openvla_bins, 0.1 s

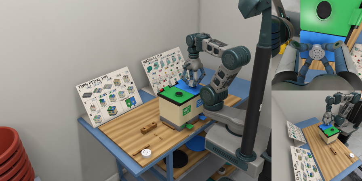R 348 -54 1419, 9 87 49, -4 -49 87, 45, tips 0 -31 157, 32 0 157, 0 33 158, -32 0 157. Base. Camera 926, -10 -87 -48

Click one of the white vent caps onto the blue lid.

128 128 128 128 128 128 48 128 128 128 128 128 128 128 128 128 128 128 128 128 128 128
